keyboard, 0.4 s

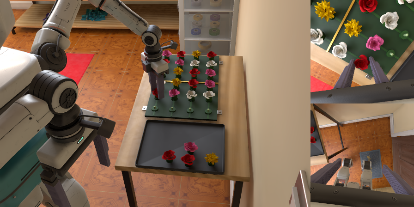R -192 589 421, 0 100 0, -44 0 -90, 128. L -54 850 1041, 1 100 -2, 52 -2 -85, 45. Base. Camera 889, -5 66 75, 100 7 0

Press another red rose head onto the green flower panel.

L> a1 r4 z15
